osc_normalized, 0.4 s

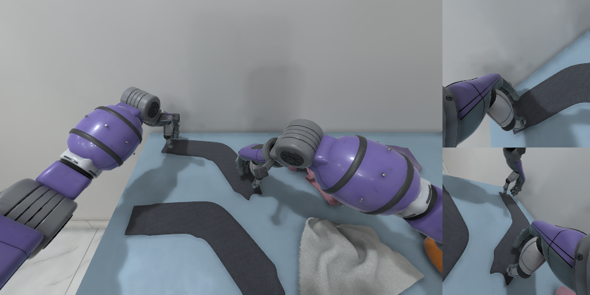R 528 -78 861, 0 0 -100, 87 50 0, 40, tips 15 19 124, 21 74 125, 4 75 125, -12 75 122. L 698 170 861, 0 0 -100, -100 9 0, 40, tips 15 -19 124, 21 -74 125, 4 -75 125, -12 -75 122. Base. Head 0 41. Camera 183 0 1278, 75 0 -66, 0 -100 0

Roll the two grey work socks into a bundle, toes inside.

[0.000, 0.000, 0.000, 0.000, 0.000, 0.000, 0.15, 0.000, 0.000, 0.000, 0.000, 0.000, 0.000, 0.000, 0.000, 0.000, 0.000, 0.000, 0.000, 0.001, 0.001, -0.063, 0.000, 0.000, 0.000, 0.16, 0.000, 0.000, 0.000, 0.000, 0.000, 0.000, 0.000, 0.000, 0.000, 0.000, 0.000, 0.000, 0.000, 0.000, 0.000, 0.000, 0.000]
